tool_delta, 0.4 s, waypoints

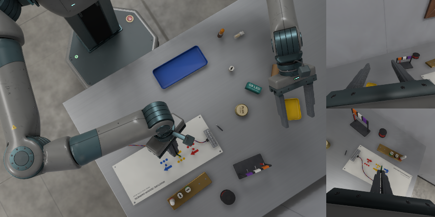R 41 952 -24, 20 91 -36, -62 -16 -77, 4. L 440 889 84, 33 52 -79, -92 0 -38, 80. Base. Camera 1892, 0 99 13, 100 0 0

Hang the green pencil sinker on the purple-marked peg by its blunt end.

R620388550500553519501 L500500500 B500500500
